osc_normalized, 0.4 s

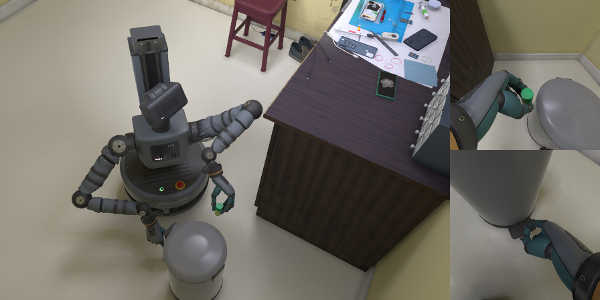R 348 -60 101, -19 47 -86, 92 -23 -33, 0, tips 33 78 95, 29 110 121, 5 40 64, -10 37 59, -22 37 54. L 434 156 434, 50 -39 -77, -56 -83 6, 18, tips 16 -28 125, 21 -60 125, 4 -61 125, -12 -55 122, -28 -57 110. Camera 1088 -80 1774, -56 20 -80, 27 96 5

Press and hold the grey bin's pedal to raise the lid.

[0.023, 0.037, -0.173, 0.000, 0.000, 0.000, 1.00, 0.000, 0.000, 0.000, 0.000, 0.000, 0.000, 0.000, 0.000, 0.000, 0.000, 0.000, 0.000, 0.000, 0.000, 0.000, 0.000, 0.000, 0.000, 0.000, 0.000, 0.000, 0.94, 0.000, 0.000, 0.000, 0.000, 0.000, 0.000, 0.000, 0.000, 0.000, 0.000, 0.000, 0.000, 0.000, 0.000, 0.000]
